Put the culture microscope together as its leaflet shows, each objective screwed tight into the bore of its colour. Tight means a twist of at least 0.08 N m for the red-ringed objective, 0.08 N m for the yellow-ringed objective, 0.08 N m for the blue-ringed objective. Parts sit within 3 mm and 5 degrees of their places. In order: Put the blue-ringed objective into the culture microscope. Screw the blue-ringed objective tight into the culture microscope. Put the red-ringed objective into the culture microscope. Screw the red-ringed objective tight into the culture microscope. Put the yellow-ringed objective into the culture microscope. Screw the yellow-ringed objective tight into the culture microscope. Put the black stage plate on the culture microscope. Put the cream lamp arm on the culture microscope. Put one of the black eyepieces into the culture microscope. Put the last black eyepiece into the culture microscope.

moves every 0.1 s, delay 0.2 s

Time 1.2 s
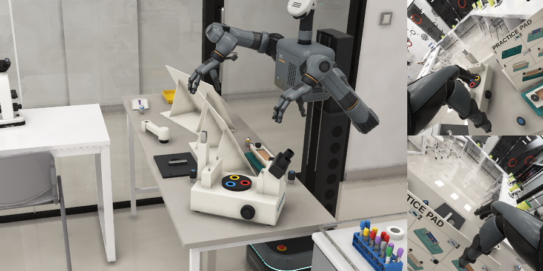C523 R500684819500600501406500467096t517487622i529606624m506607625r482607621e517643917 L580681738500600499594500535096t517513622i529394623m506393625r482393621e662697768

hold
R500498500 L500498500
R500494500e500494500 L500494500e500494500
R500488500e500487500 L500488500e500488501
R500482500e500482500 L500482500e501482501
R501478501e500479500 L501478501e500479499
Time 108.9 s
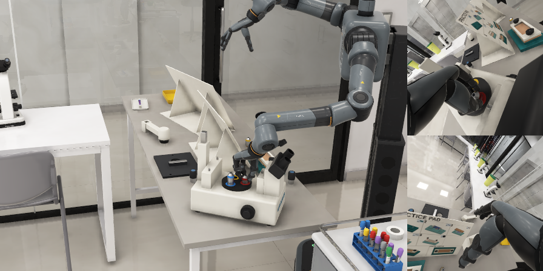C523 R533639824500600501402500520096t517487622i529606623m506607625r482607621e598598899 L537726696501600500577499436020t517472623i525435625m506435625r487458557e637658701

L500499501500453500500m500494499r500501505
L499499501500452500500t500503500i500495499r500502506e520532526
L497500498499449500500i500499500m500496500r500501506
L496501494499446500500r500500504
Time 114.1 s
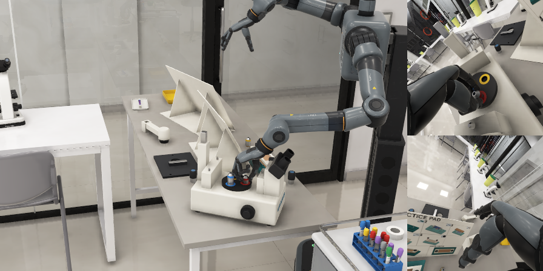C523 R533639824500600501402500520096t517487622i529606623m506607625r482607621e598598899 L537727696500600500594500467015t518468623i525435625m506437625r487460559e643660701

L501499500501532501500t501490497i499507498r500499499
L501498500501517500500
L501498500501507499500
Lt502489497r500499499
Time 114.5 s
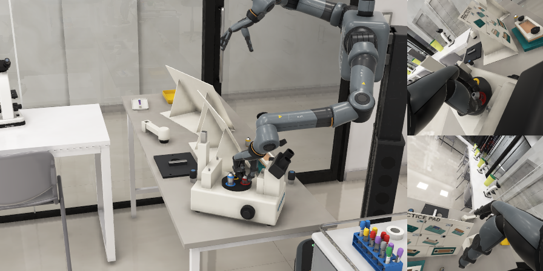C523 R533639824500600501402500520096t517487622i529606623m506607625r482607621e598598899 L537727696500600500561500421016t516470623i525437624m506438624r487458557e631658702

L501499500500500500500
hold
hold
L501499500500501500500t501493499i500504499m500504499
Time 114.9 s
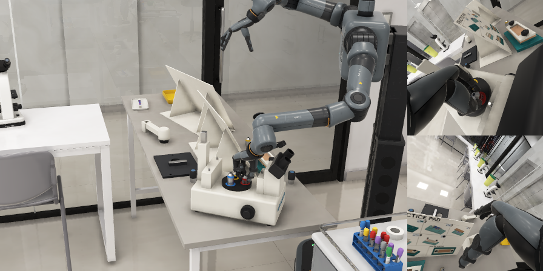C523 R533639824500600501402500520096t517487622i529606623m506607625r482607621e598598899 L537727696500600501560500420016t516470623i525437624m506438624r486457557e630658702

Lt500499500i500501500m500501500
L501499500500495500500t500501500i500499500m500499500
L501499501500484500500t500502500i500499500m500499500
L502500500499468499500t500502500i500498500m500498500
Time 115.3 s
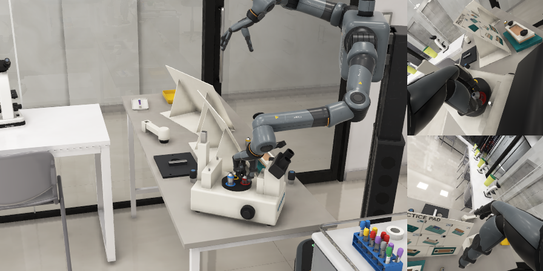C523 R533639824500600501402500520096t517487622i529606623m506607625r482607621e598598899 L537726696500600501561500421018t516471623i525436625m506437625r486457557e631658702

L502500500499455499500t500503500i500497500m500498500e540509501
L501499501500450500500i500496500m500497499e538520511
L500499501500451501500
L498499501500451501500e519533528
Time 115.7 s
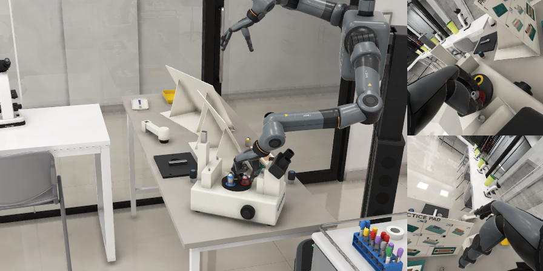C523 R533639824500600501402500520096t517487622i529606623m506607625r482607621e598597899 L538727696502600500595499468025t516474623i525432625m506433625r486457557e645662703

L497499497499448500500
L496500492499444499500i500501500
L496502496500442499500m500502498
L497501499500443500500t501496501i500505500m500499500r500503510
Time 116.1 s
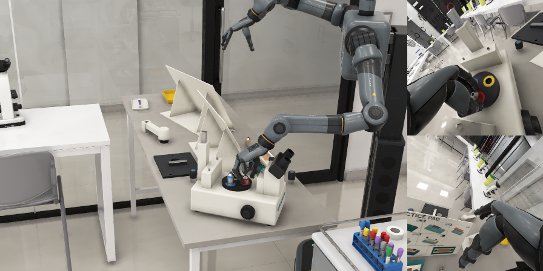C523 R533639824500600501402500520096t517487622i529606623m506607625r482607621e598597899 L538727697501600501587499550026t516474623i526431625m506432624r486457557e649677717

L498499502499445499500t501497501
L499498504499454499500t501499501i500505500
L498498503499467499500t501496499i500501500m500502500
L498500500499485499500t501485496i499507498m500509498r500499498
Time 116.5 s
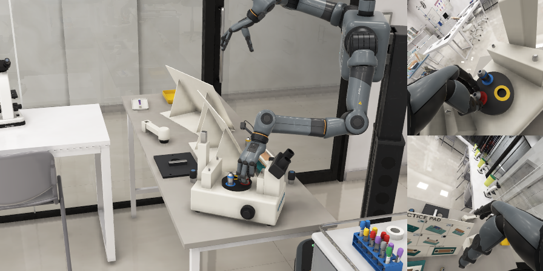C523 R533639824500600501402500520096t517487622i529606623m506607625r482607621e598597899 L537726697500600501537499593023t517472624i525435625m506431624r487460566e636686735

L499500499499504500500t502477492i499512496m500513496r500500497
L502499498499523500500t502481494m500510497e521497484
L503499498500539501500t502480493r500500497
L502499498500549501500r500500497
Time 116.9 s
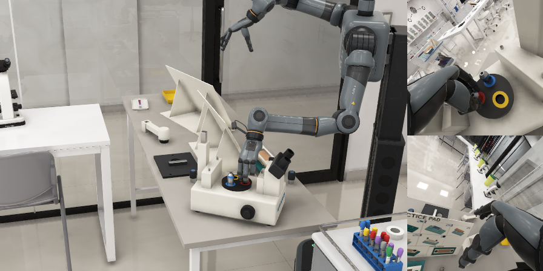C523 R533639824500600501402500520096t517487622i529606623m506607625r482607621e598597899 L537727697500600500539500592015t517468623i525438624m506436623r487460564e636686734

L502499498500555501500t501482494e534478458
L502499498500556501500t501484495i499508498m500507498r500500497
L502499497500554501500t501486495i499507498m500506498
L502500497501552501500t501487496i500506498m500505498r500499497
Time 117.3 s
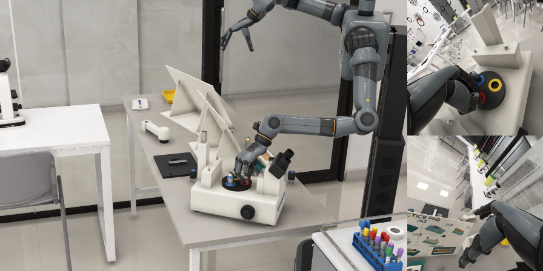C523 R533639825500600501402500520096t517487622i529606623m506607625r482607621e598597899 L537727698501600500592499539015t517468623i525438624m506435624r487460561e648677718

L501500497501550501500t500489496
L500501499501548501500t498491498i499508498m500503499e479470476
L500501499500548500500t498493498i499510497m500504498r500499499
L499500499501549500500i499508498
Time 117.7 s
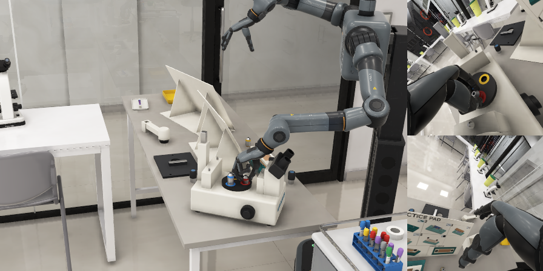C523 R534639824500600501402500520096t517487622i529606623m506607625r482607621e598597899 L538727697500600500594500467015t518467622i525435625m506435624r487459558e645662702

L499500499501540501500t500496499i500503499m500502499
L499499500501527501500t501499499i500499500m500499500r500501501
L500499500501509500500t501500499i500497500m500498500
L500500501500491500500t501501499i500497500m500498500
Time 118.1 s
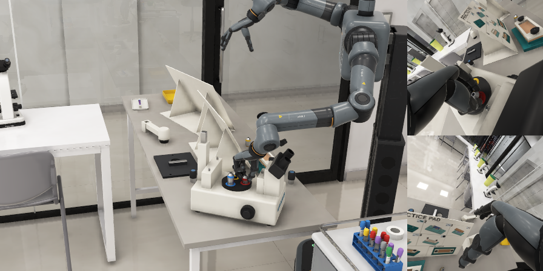C523 R533639824500600501402500520096t517487622i529606623m506607625r482607621e598597899 L538726696500600500562500421017t517469623i525435625m506435624r487458557e631658702

L500500501499473499500t500501500i500497500m500497500
L501500501500459499500t500502500i500496500m500496500
L501499501500453500500t501502500m500498500e537506500
L500499501500453500500t500503500r500500501
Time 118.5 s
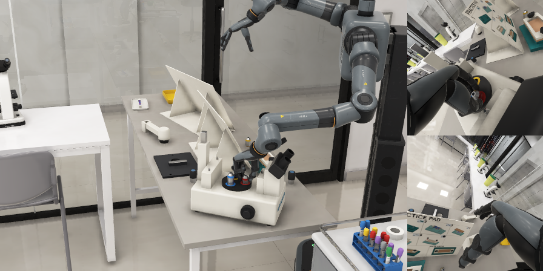C523 R533639824500600501402500520096t517487622i529606623m506607625r482607621e598597899 L538727696501600500585499447022t518471622i525431625m506432624r487459558e640659701

L499499502500454500500t499504501r500500505e522526520
L497500498499451500500t499503501m500499501
L496501494499448500500m500499500
R497501495 L497503493500445499500r500500501
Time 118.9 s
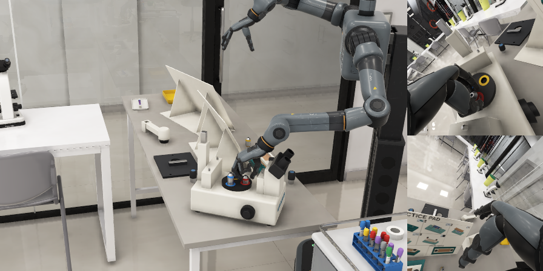C523 R534638826500600500402500520096t517487622i529606623m506607625r482607621e599597899 L538726698500600500597500522028t517475623i526429625m506430625r487459562e650669709

L497502498500443499500t499498500i500503500m500503500r500500504
R501500501 L498500502499444499500t499496500i500505500m500505500
L499498504499449499500
L499498503499462499500t500501500i500505500m500504500r500500501
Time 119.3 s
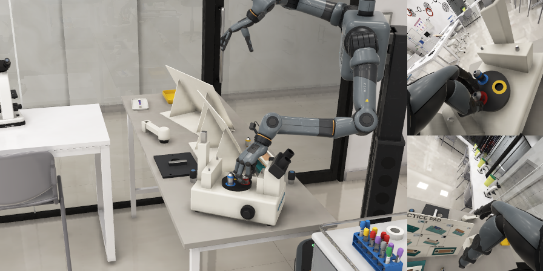C523 R533639824500600501402500520096t517487622i529606623m506607625r482607621e598597899 L537727696500600501551499586023t516473623i525433625m506434625r487459566e642683727

L499500501499476499500t501498500i500501500m500501500
L499501499499495499500t501490498i500505499m500505498r500500498
L500501499500513499500t502480494i499508497m500509496r500500497e510498489
R501499500 L502500500500531500500t502480493i499509497m500510496
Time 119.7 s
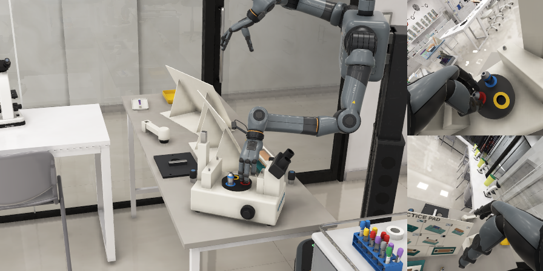C523 R533639824500600501402500520096t517487622i529606623m506607625r482607621e598597899 L536727697500600500529500596017t517470623i525437624m506436624r487459566e633685734

L502499500500545501500t502482494i500506498m500508497r500500497
L502499499500553501500t501481494i499507498m500510497r500500497e535480462
L502500498500556501500t501482494
L502500498500555501500t501483495r500500497
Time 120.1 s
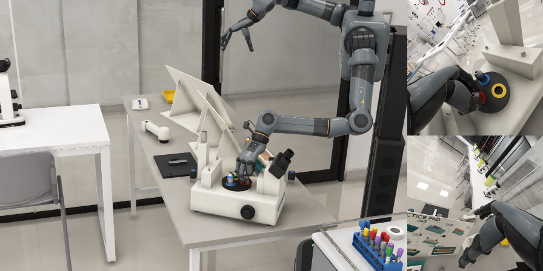C523 R533639825500600501402500520096t517487622i529606623m506607625r482607621e598598899 L537727697501600500582499557015t518469623i525438624m506436624r487459562e645681722

L502500498501553501500t500485496i500506499m500508497
L502500498501550501500t500487496r500500497
L502501498501547501500t499489496i500505498m500506497r500499497e484462471
L501502498500546500500t497493497i500505498m500505497
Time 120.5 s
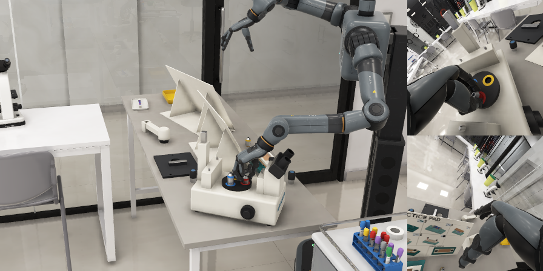C523 R534639824500600501402500520096t517487622i529606623m506607625r482607621e598597899 L538726697500600500600500493015t519468623i525436625m506436625r487459559e649664704

L500501498500547500500t497495499i500504499m500505498
L500500499500546500500t499496499
L499499499501535500500t501498500i500501500m500501500
L499499499501521500500t502499500i500499500m500499500r500500501
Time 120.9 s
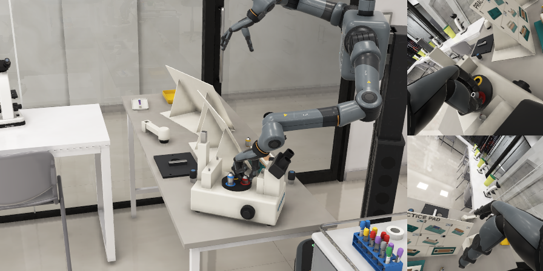C523 R533639825500600501402500520096t517487622i529606623m506607625r482607621e598597899 L538726697500600499569499428016t517469623i525437624m506436624r487458557e636656700

L500500500501503500500t501500500i500498500m500498500
L500500500500486500500t500501500i500497500m500498500
L501500500499469499500t500502499i500497500m500497500
L501500500500457499500t500503499i500496500m500496500e538508499
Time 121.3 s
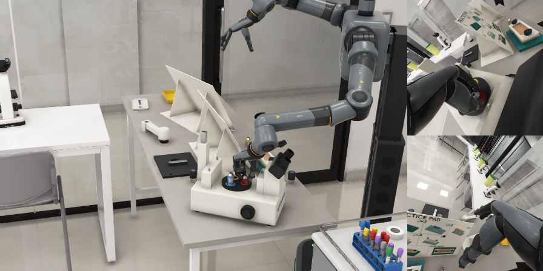C523 R533639824500600501402500520096t517487622i529606623m506607625r482607621e598597899 L538727696500600500568500427019t519470623i525435624m506434624r487458558e633656701

L501500501500453500500t500503500i500497500m500497500e536518508
L500499501500454500500
L498498501499453500500t498498501i500504500m500505500r500501509e520531524
L496499497499450500500m500499500
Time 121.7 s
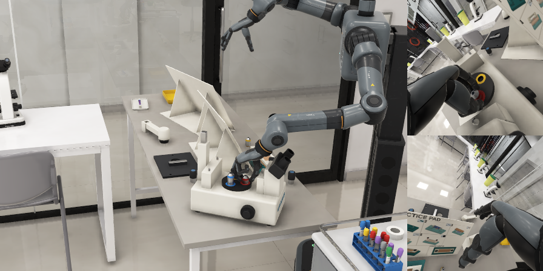C523 R534638825500600501402500520096t517487622i529606623m506607625r482607621e598597899 L538726698501600501600499490026t518474623i526431624m506431625r487458558e647662703

L496501494499455500500t499497500
L498503496500468500500t500496500i500504500
R500500497 Lt500499500i500501500m500503500
L501499501500503500500t501489497i500504499m500508498r500500498
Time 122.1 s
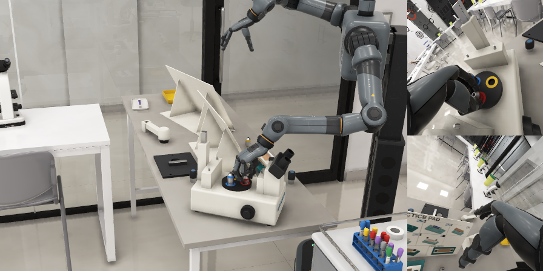C523 R533639824500600501402500520096t517487622i529606623m506607625r482607621e598598899 L537727697500600501591500542022t517471623i525435624m506430624r487459567e650676716

L501499501499522500500t502479493i499509497m500512496r500500497
L501500500500539500500t502479492i499510496
L501501499500547500500t502485495i499509497m500506498r500500497
R499500499 L501501499500547500500t502483494i499510496m500507497r500500497e485461469
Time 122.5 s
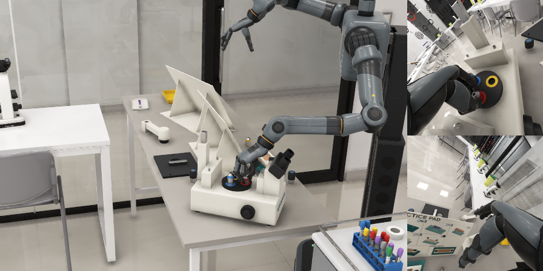C523 R534639824500600501402500520096t517487622i529606623m506607625r482607621e598597899 L538727697501600500600499507015t517467622i525435624m506436623r487459564e650669709

L501501500501547500500t500482494i499514496m500507497
R498501503 L499501501501548500500t499482493i499516495r500500497
L499500502500548500500m500508497
R500500500 L500499502501538500500r500500497
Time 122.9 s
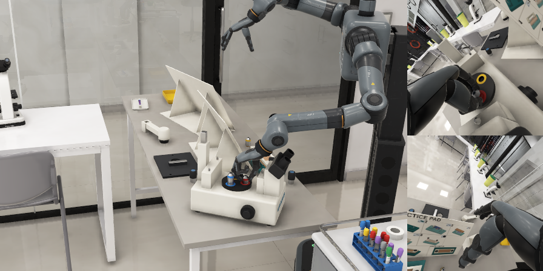C523 R533639824500600501402500520096t517487622i529606623m506607625r482607621e598597899 L537727696500600500586500449014t519467622i525434624m506437623r487459561e641657700

L501499501501523500500t498481493i499513496r500499497
L500499501501511500500
L500500501500505500500
L500500501500502500500t496481493i499511497r500499499
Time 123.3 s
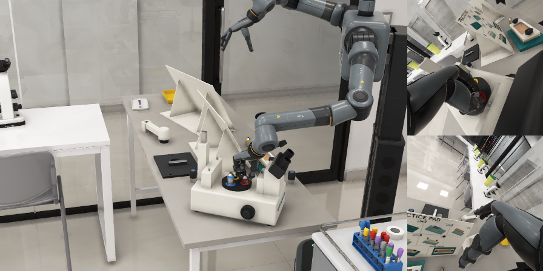C523 R533639824500600501402500520096t517487622i529606623m506607625r482607621e598597899 L538726696500600500561500421014t521467623i525437624m506437623r487458558e631656701

hold
R500500500 Lt496484494i499508497m500507497
L499500500500502500500t499494498i500503499m500503499
L499500500500503500500t501500500i500499500m500499500r500501501
L499500500500496500500t500501500i500499500
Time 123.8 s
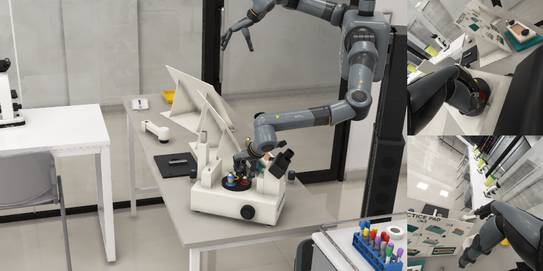C523 R533639824500600501402500520096t517487622i529606623m506607625r482607621e598597899 L538726696500600500560500420014t520467623i525437624m506436624r486458557e630656701

L500500500500486500500t500502500i500498500m500498500
L500501500500471499500t499502500i500497500m500498500
L501501500500458499500t495503501m500500501r500501507e536504497
L501500500500454499500m500503501r500501509e537509502
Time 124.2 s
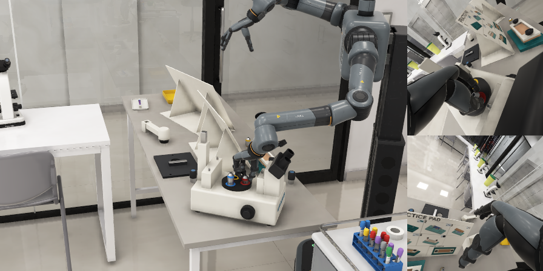C523 R533639824500600501402500520096t517487622i529606623m506607625r482607621e598597899 L537727696501600500576499435019t521470623i525435624m506434624r487459558e636656700

L501499501500455500500i500498501
L500499502499461501500t499499500m500500499
L499500499499470501500t501489497i500504499m500504497r500500499
L498501497t502480493i499509497m500510495r500500497
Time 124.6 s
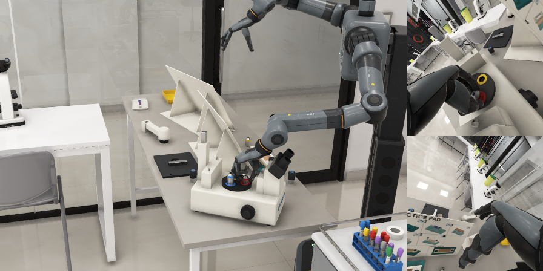C523 R534639825500600501402500520096t517487622i529606623m506607625r482607621e598598899 L538726697501600501599499486023t517473624i525432625m506434626r487460566e649662702

L499502497500503499500t503475491i499512496m500513494
L500502498500521499500t502478492r500500497
L500503498500535499500m500512495r500500497e482474483
L500502498500543499500
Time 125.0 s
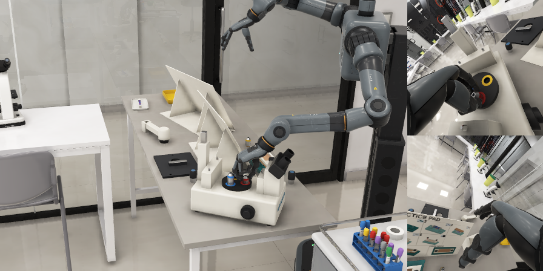C523 R534639824500600501402500520096t517487622i529606623m506607625r482607621e598598899 L538726697500600500600500491014t519466622i525436623m506435624r487460563e649661702

L500502498500547500500t497481493i499510498r500500497
L500501500501546500500t494482493i499511497
L499500500501535501500
L499500499501522501500t492483493i500508497m500512495r500499498
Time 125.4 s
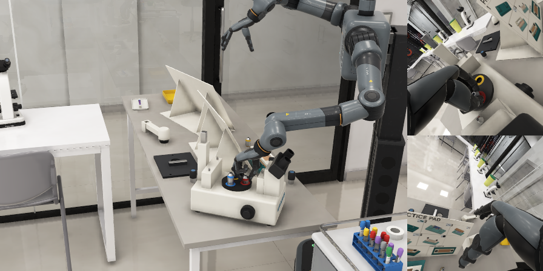C523 R533639825500600501402500520096t517487622i529606623m506607625r482607621e598597899 L538726696500600499580499440011t524464622i525436624m506436624r487459560e636655699

L498500498501511500500t491483493i500504498r500499498
hold
hold
L497499497t492488495i500502499m500510496r500499499
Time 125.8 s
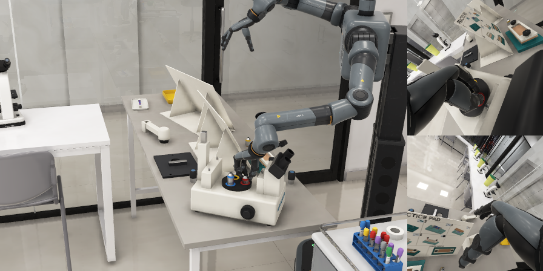C523 R534639825500600501402500520096t517487622i529606623m506607625r482607621e598597899 L538726697501600501561500421008t524463622i525440622m506435624r487459558e631655701

Lt498496499i500500501m500504499r500499500
L496498497499501501500t502501500i500499501m500501500r500500501
L496497497t501502500i500498500m500499500r500501501
L497497497t500502500i500497500
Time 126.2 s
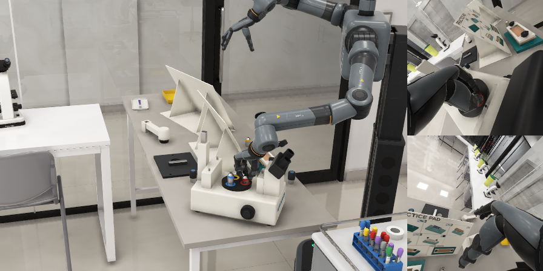C523 R534638825500600501402500520096t517487622i529606623m506607625r482607621e598597899 L539726697501600501561500421009t523463622i525440622m506434624r487458557e631655701

L498494498t499502500i500497500m500498499
L499484499t498508501i501494501m500495500r500500501
L499474500t496507501m500497500r500501503
L501465506t495511501i501491501m500494500r500501505
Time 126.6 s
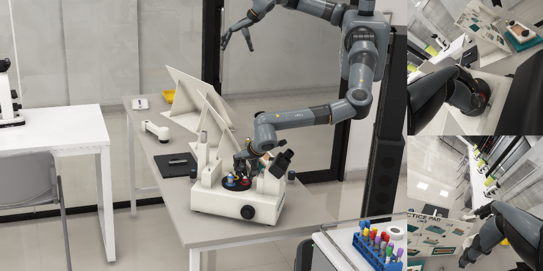C523 R533639824500600501402500520096t517487622i529606623m506607625r482607621e598597899 L538724696500600500560500420016t524467622i525436623m506432624r487459558e631654700

L503460514t495508501m500497500r500501506
L504463528500499500500t496506501i500496501r500500505
L505472541t498504500i500498500
L505482549501499499500t499502500i500499501r500500502
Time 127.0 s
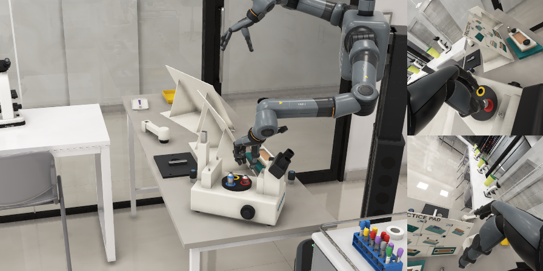C523 R533639824500600501402500520096t517487622i529606623m506607625r482607621e598597899 L538707703500600500561500421035t518478624i526427624m506427624r487460564e637648696

L505489552501499499500t499501500
L505496554500499500500m500499500
L505499554500499500500
L506501554501499500500e498501500
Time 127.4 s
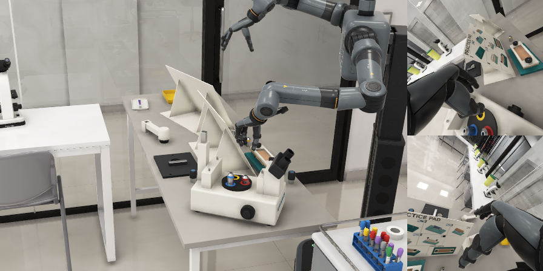C523 R533639824500600501402500520096t517487622i529606623m506607625r482607621e598597899 L540702722500600500562500421037t517480624i526426625m506427624r487460566e641647695

L506502554501498500500
L506504554
L505506554
L505508554500499501500
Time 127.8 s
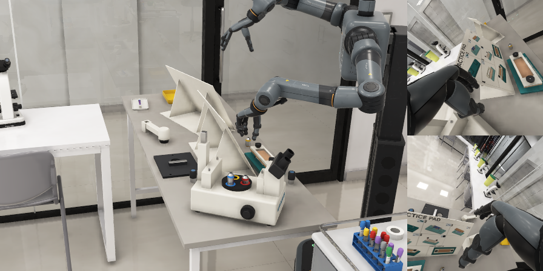C523 R533639824500600501402500520096t517487622i529606623m506607625r482607621e598597899 L543703748501600500564499423038t517480624i526426625m506426624r487460566e638648695

L505508554
L505508553501499500500
L505510553501499500500
L505511553
